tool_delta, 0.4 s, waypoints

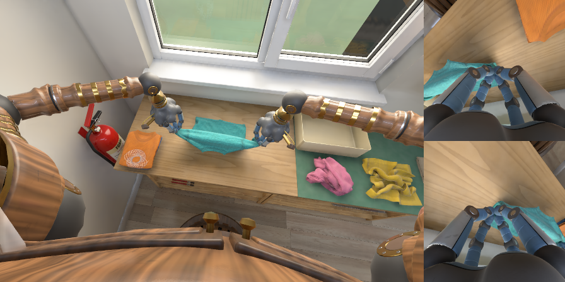R 234 781 421, -16 99 2, -93 -16 33, 5, tips 0 -12 180, 12 0 181, 0 12 181, -10 -3 179. L -181 781 489, 15 99 -3, -98 15 -11, 2, tips 0 11 180, 11 -3 180, 0 -11 181, -13 -1 180. Base. Camera 1785, 0 88 47, 100 0 0

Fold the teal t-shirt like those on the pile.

R540488530500498500495t500527481i458500468m500458467r537503470 L539517530500498501498t500472481i461503469m500540468r541501469 B500500500
